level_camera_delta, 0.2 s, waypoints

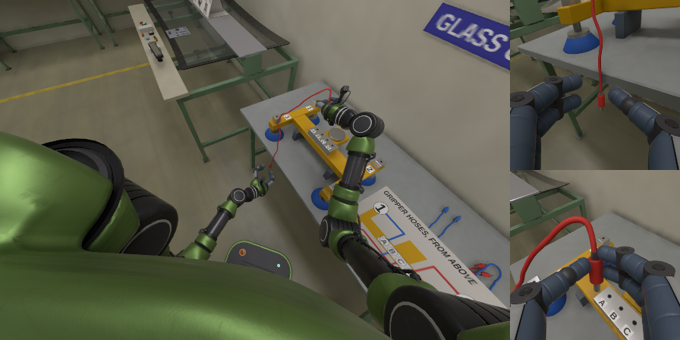R 299 465 580, 15 39 91, 99 0 -17, 7, tips 0 -12 143, 12 11 146, -12 13 146. L 58 773 436, 34 21 92, 89 26 -39, 27, tips 0 22 145, 12 -21 146, -12 -21 146. Base. Camera 1620, 0 87 49, 100 0 0

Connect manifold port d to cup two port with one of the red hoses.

R500500500500500500493t500526485i500477488m500476488 L493550469492497505501t500500500i500500500m500500500 B500500500
